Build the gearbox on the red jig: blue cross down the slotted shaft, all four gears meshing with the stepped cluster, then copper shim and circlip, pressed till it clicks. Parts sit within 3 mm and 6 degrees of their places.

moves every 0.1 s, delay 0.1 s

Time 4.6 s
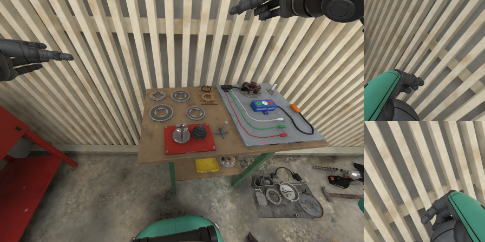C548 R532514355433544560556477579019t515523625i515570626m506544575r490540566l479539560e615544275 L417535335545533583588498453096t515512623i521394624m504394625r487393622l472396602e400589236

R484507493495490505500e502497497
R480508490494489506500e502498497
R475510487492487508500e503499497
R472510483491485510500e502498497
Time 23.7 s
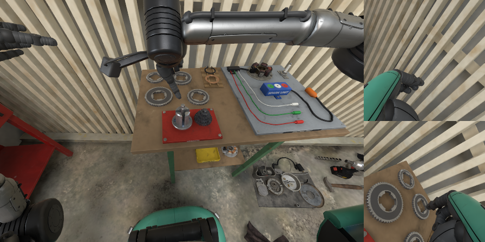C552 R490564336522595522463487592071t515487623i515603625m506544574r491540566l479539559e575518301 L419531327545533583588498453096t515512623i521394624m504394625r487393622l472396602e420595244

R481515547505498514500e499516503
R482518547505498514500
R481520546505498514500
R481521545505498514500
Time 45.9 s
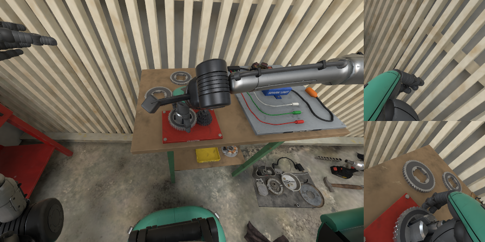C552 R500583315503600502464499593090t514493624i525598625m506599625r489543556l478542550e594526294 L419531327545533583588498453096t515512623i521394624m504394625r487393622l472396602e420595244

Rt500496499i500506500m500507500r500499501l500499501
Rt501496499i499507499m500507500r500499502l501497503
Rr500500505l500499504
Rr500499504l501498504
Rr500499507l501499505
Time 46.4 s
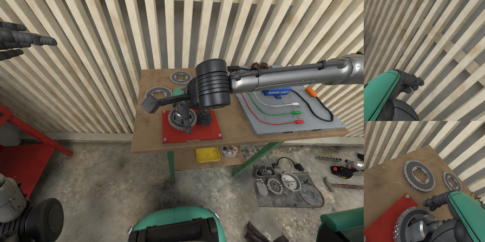C552 R500583315503600502464499593096t515488623i524603625m507606625r490542558l478540553e594526294 L419531327545533583588498453096t515512623i521394624m504394625r487393622l472396602e420595244

Rl501499504
R500499500r500499505l501500503
R500494500r500500502
R500487500l500500501e502490498
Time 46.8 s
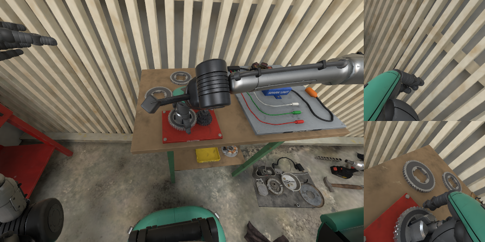C552 R500583315503600502464500593096t515488623i523602626m507606625r490541565l479539558e594526294 L419531327545533583588498453096t515512623i521394624m504394625r487393622l472396602e420595244

R500476499l500500501
R500466500
R501461505
R501460513501498501500
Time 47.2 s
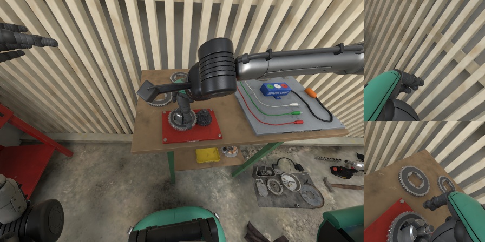C552 R500574316503600502464499593096t515488623i523602626m507606625r490541566l479539559e594521293 L419531327545533583588498453096t515512623i521394624m504394625r487393622l472396602e420595243

R503473529505493501500
R505488544508489501500e512504493
R507499552510487501500e510508494
R507506554510486501500e510510495
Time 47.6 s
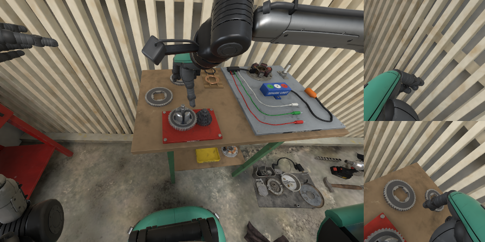C552 R501563328501600508456493589096t515488623i523602626m507606625r490541566l479539559e597519291 L419531327545533583588498453096t515512623i521394624m504394625r487393622l472396602e420595244

R507513553510486501500
R507518551511486502500
R508523549511486502500
R507527547510487502500
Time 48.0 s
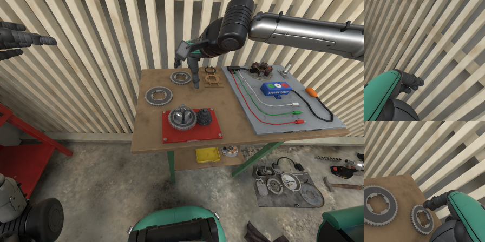C552 R503566350496598522439480577096t515488623i523602626m507606625r490541566l479539559e600524290 L419531327545533583588498453096t515512623i521394624m504394625r487393622l472396602e420595244

R506525542510488502500e496512504
R505522534508490501500
R503515523506493501500
R502510514504496501500
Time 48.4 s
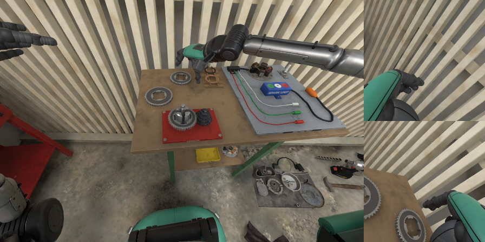C552 R504576369489594533427470562096t515488623i523602626m507606625r490541566l479539559e598530291 L419531327545533583588498453096t515512623i521394624m504394625r487393622l472396602e420595244

R501504506
hold
R500500500
hold
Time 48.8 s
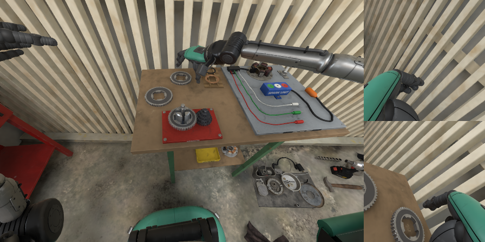C552 R505579373487593535425467558096t515488623i523602626m507606625r490541566l479539559e597531292 L419531327545533583588498453096t515512623i521394624m504394625r487393622l472396602e420595244

hold
Rt500497499i500509497m500502499r500499501
Rt499489495i499517492m499508496r500501515l501499505
Rt499482490i498521489m498513492r497525542l499507530
Rt502480486i498521485m498516489r497567545l494541545
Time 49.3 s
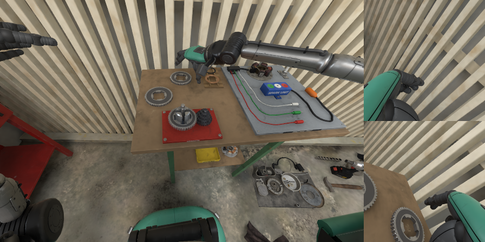C552 R505579373487593535425467558096t514481620i523611622m506611623r490540574l479538563e597531292 L419531327545533583588498453096t515512623i521394624m504394625r487393622l472396602e420595244

Rt503485488i499516487m498516488r497586523l488578526
Rt502492492i500509490m499512490r500567498l490576499
Rt498497496r502527492
Ri500501498r501510494l502514488
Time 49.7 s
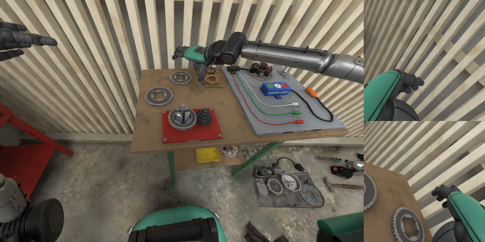C552 R505579373487593535425467558096t517464607i521629608m504629609r487625608l468614595e597531292 L419531327545533583588498453096t515512623i521394624m504394625r487393622l472396602e420595244

R500500500t499503502i500496504m500497503r500499502
R498502503496499498500t500505505i500495505m500495505
R497505507492499496500
R495508511488499495500i500497502m500499501r500499501l500501499
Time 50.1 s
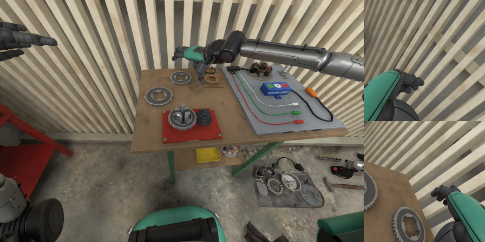C552 R504580374488594532424471559096t515467609i521626611m504627612r487626609l471620589e596531293 L419531327545533583588498453096t515512623i521394624m504394625r487393622l472396602e419595244

R494510513485499494500t500510506i499493504m500496502
R493510513484498494500t500501501i500499500m500499501
R493511513484498494500i500501499m500499500
R494511513485498494500
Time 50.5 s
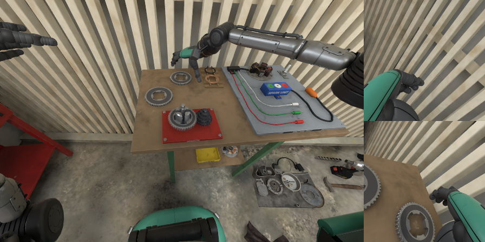C552 R502585378497599510421491561096t515472614i521622613m504624614r487625609l471621588e585530299 L419531327545533583588498453096t515512623i521394624m504394625r487393622l472396602e420595244

R494512512486499494500
R495513509490499495500
R497514506495500498500
R500514503499500499500
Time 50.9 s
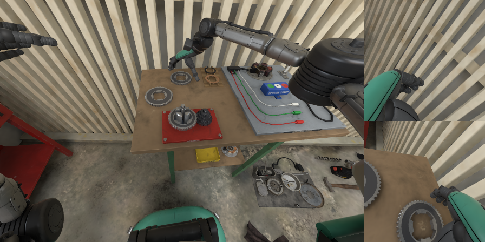C552 R500590382505600492420509559096t515469612i521624612m504624613r487625609l471621588e567533304 L419531327545533583588498453096t515512623i521394624m504394625r487393622l472396602e420595244

R502513501e498503500
R504508499
R504502497
R503500497
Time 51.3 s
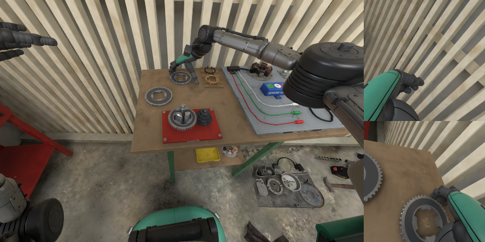C552 R500595382506600492420509559096t515469612i521624612m504625613r487625609l471621588e565535305 L419531327545533583588498453096t515512623i521394624m504394625r487393622l472396602e420595244

hold
Rm500500501
hold
Rt500503502m500501500r500497502l501497503
R501499499t500508505m500500499r500491506l501492507
R502499499t500512507r500488509l501489510
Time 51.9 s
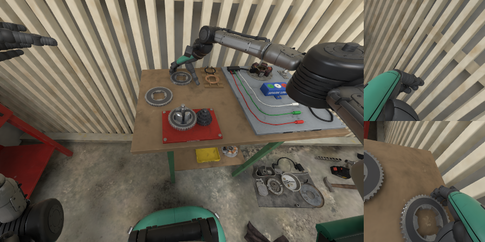C552 R501595381506600492420509559096t515470613i521625611m504626613r487624610l471619590e567535304 L419531327545533583588498453096t515512623i521394624m504394625r487393622l472396602e420595244

R503499500r500489508l500490508
R503500500r500502498l500490508
R503500499l500490506
R502500498t501502501l501491506
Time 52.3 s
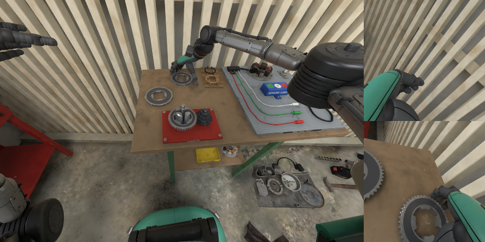C552 R502595381506600492420509559096t515481619i521624612m504626612r487618615l471606601e568535304 L419531327545533583588498453096t515512623i521394624m504394625r487393622l472396602e420595244

R502499499t500504502l501493504
R501499499t500505503
R501499498t500505503l500497502
R501500498r500501500l500493503
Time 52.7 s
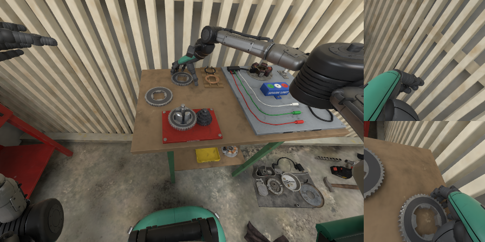C552 R503595381506600492420509559096t515486622i521625611m504626612r487621612l472598606e569535304 L419531327545533583588498453096t515512623i521394624m504394625r487393622l472396602e420595244

R502500498t500505502l500490503
Rt500510502l500491503
R502499499t500510501l500492501
R502500498l500494500
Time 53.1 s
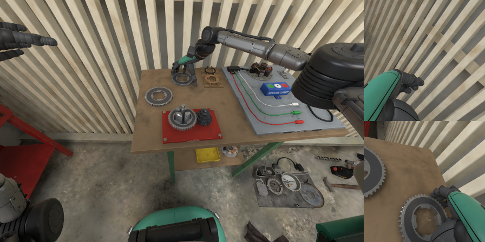C552 R503595381506600492420509559096t515493624i521625611m504626612r487622612l472589609e570535304 L419531327545533583588498453096t515512623i521394624m504394625r487393622l472396602e420595244

R502500498t500499500l500495500
R502500498t500495500l500495500
R502500499l500495500
R502500499t500499500
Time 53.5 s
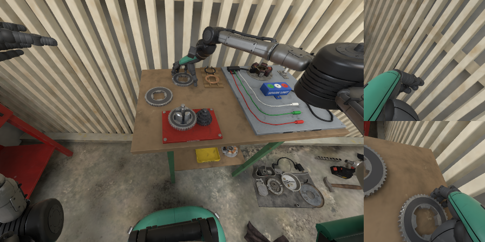C552 R504595380506600492420509559096t515494624i521625611m504626612r487622612l472582609e571535304 L419531327545533583588498453096t515512623i521394624m504394625r487393622l472396602e420595244

R502500498t500504500
R502500498
R502500499t500501500
R502500499t500498500
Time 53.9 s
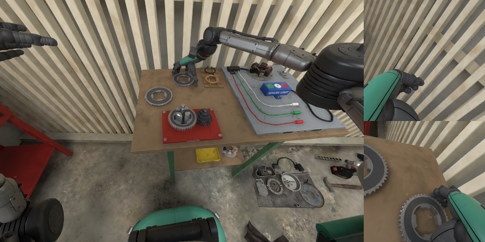C552 R504595380506600492420509559096t515497624i521625611m504626612r487622612l472580609e572535303 L419531327545533583588498453096t515512623i521394624m504394625r487393622l472396602e420595244

R502500498t500497500
R502500498t500499500
hold
R502500499t500501500
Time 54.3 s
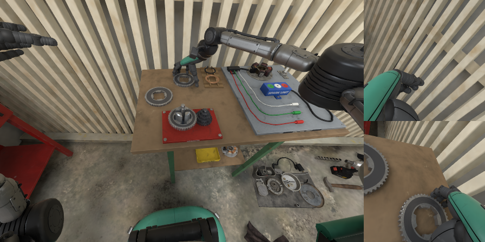C552 R505595379506600492420509559096t515494624i521625611m504626612r487622612l472579609e573535303 L419531327545533583588498453096t515512623i521394624m504394625r487393622l472396602e420595244

R502500498
hold
R502500498
hold
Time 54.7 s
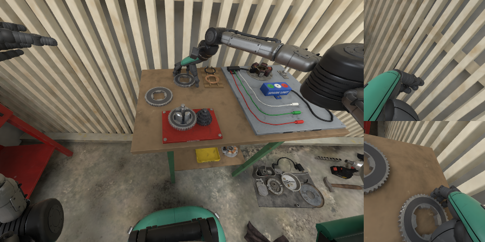C552 R506595379506600492420509559096t515495624i521625611m504626612r487622612l472579609e574535303 L419531327545533583588498453096t515512623i521394624m504394625r487393622l472396602e420595244

Rt500492497i500498501r500499501l499519496
Rt500508501i499491505m500496502r501497501l499538484
Rt501528501i499484507m500491503r501495502
Rt502545499i499477509m500488504r500493503
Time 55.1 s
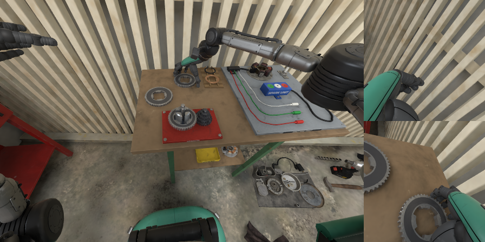C552 R506595378506600492420509559096t515496624i521623613m504624613r488620613l471606601e574535303 L419531327545533583588498453096t515512623i521394624m504394625r487393622l472396602e420595244

R501501499t502537497r500495502
R501502500i499481506
R501503500m500493502r500501500
R500505500r500501500
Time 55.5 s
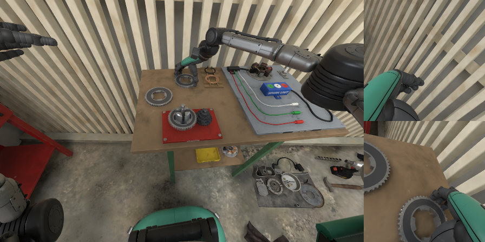C552 R506595379506600492420509559096t515509626i521619614m504620614r488615615l471617593e574535303 L419531327545533583588498453096t515512623i521394624m504394625r487393622l472396602e420595244

R500506500r500500501
R501507500
Ri500480507r500501500
Rt501531496r500504498
hold
Rr500501499
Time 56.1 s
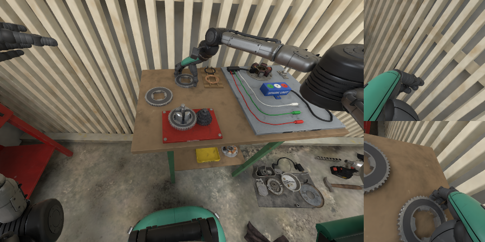C552 R506595379506600492420509559096t515509626i521619614m504620614r487618615l471617593e574535303 L419531327545533583588498453096t515512623i521394624m504394625r487393622l472396602e420595244

Rr500496501l500499501
R501505500r500495502
R501503500
R501501500
R501498500
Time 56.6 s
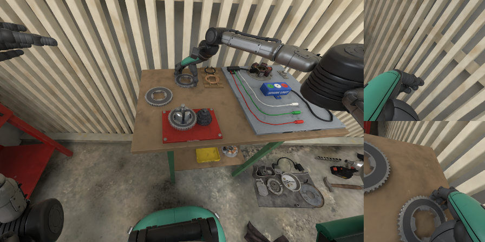C552 R506594378506600492420509559096t515509626i521619614m504620614r487616615l471616593e574535303 L419531327545533583588498453096t515512623i521394624m504394625r487393622l472396602e420595244

R500495500m500492503r500501500
R500492500
R500487500
R499483499
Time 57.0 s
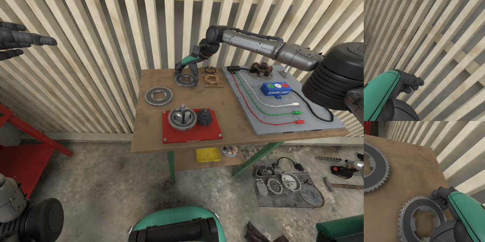C552 R506593378506599492420510559096t515509626i521619614m504620615r487617615l471616594e574534303 L419531327545533583588498453096t515512623i521394624m504394625r487393622l472396602e420595243

R499484499e500491500
R499489499e500493500
R500494500t503539496i499471510m500484506r500495502l500495504e500496500
Rl500494505
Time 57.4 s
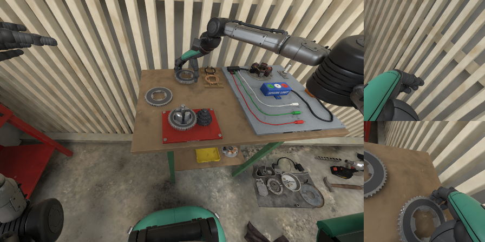C552 R506588378506599492420510559096t515509626i521619615m504620615r487617615l471616594e575531303 L419531327545533583588498453096t515512623i521394624m504394625r487393622l472396602e420595244

R500497500
Rt503543495i499474508m500488504l500497502
hold
hold
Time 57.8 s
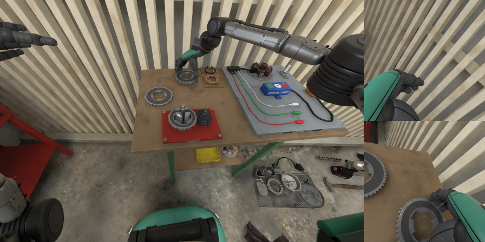C552 R506588378506599492420510559091t516509627i521613619m504616618r487612617l472609599e575531303 L419531327545533583588498453096t515512623i521394624m504394625r487393622l472396602e420595244

R499501499t501524492i500483503m500488503r500498501l500499501
Rt498473501i501485501m500472505r500486504l500483509
Ri501487501r500469505l500476510
Ri501492500m500481502r500470503l500478508
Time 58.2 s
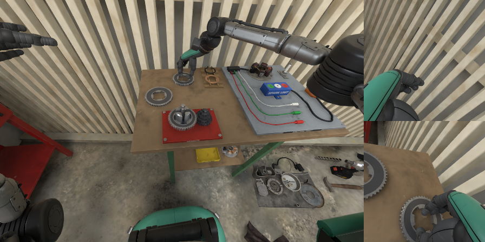C552 R506588378506600492420509559035t517536623i521582626m504590625r487604620l471600604e575531303 L419531327545533583588498453096t515512623i521394624m504394625r487393622l472396602e420595244

Rm500492500r500479500l500487503
Rt499492500i500504500m500502500r500497499l501497501
Rt500489500i500510500m500509500r500508500l501505500
Rt500484500i500515500m500515500r500515500l501511498
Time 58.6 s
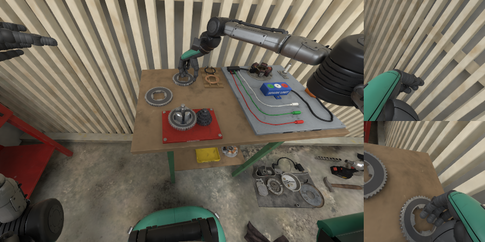C552 R506588378506600492420509559049t515515625i521579626m504579626r487580621l472584609e575531303 L419531327545533583588498453096t515512623i521394624m504394625r487393622l472396602e420595244

Rt500482500i500517500m500517500r500516500l500513496
Rt500482499i500517499m500518500r500516500l500513494
Rt500483496i500517496m500518498r500518498l500513493
Rt500483493i500516493m500518494r500518495l500515491
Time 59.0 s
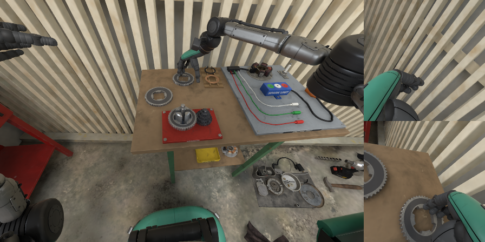C552 R506588378506600492420509559093t515493624i521601626m504601626r487600622l473598606e575531303 L419531327545533583588498453096t515512623i521394624m504394625r487393622l472396602e420595244

Rt500484492i500513492m500517491r500515493l499517488
Rt497483490i500518488m500512491r500513492l498516486
Rm500511492r500509494
Rt500493495r500508494l499505495
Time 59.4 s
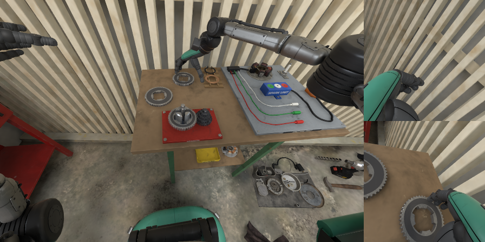C552 R506588378506600492420509559096t514473615i521619616m504620616r487619614l472617593e575531303 L419531327545533583588498453096t515512623i521394624m504394625r487393622l472396602e420595244

Rl499503497
Rt502499499l499503497
hold
hold
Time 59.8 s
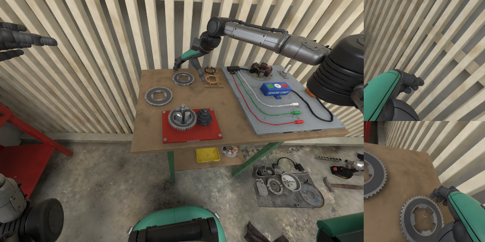C552 R506588378506600492420509559096t515469611i521624612m504625613r487625609l471620589e575531303 L419531327545533583588498453096t515512623i521394624m504394625r487393622l472396602e420595244

hold
R500499500
R500495500
R499491499
R499488497503500501500
R499488495507500503500
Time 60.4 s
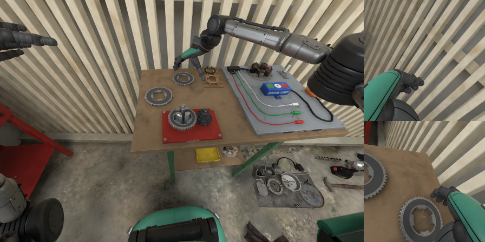C552 R506586378506600492420509559096t515469611i521624612m504625613r487626609l471621588e575531303 L419531327545533583588498453096t515512623i521394624m504394625r487393622l472396602e420595244

R500490493511500504500
R500493493513500505500
R500494493514500506500
R500495493514500506500
